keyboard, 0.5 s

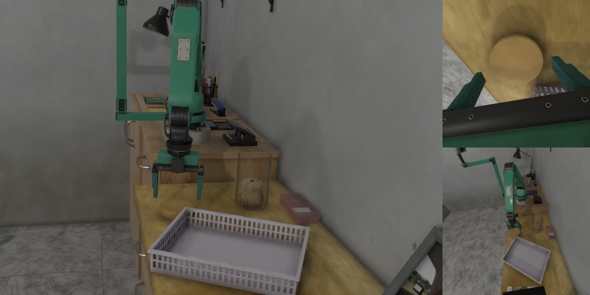R -93 512 1246, 0 100 0, 100 0 2, 110. Camera 1314, 2 28 96, 100 -6 0

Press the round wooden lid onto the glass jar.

> d1 f30
